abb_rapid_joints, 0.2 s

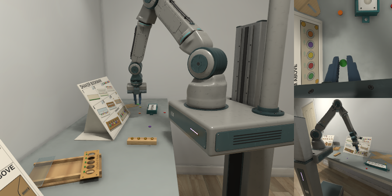R joints 58 36 -3 120 -46 15 -94, 255 -444 115, -7 -31 -95, -97 22 0, 15. Torso joints 616. Base. Camera 425 633 362, -20 -96 -20, -98 21 -3
MoveAbsJ [57.9,36.1,-3.2,119.9,-45.8,14.8,-93.7], vmax, fine, tool0;
g_MoveTo 14.9;
Set_torso [616.0];
Set_base [0.0,0.0,0.0];

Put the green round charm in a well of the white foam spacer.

MoveAbsJ [66.0,40.7,-1.9,114.4,-45.1,14.9,-97.6], vmax, fine, tool0;
g_MoveTo 12.5;
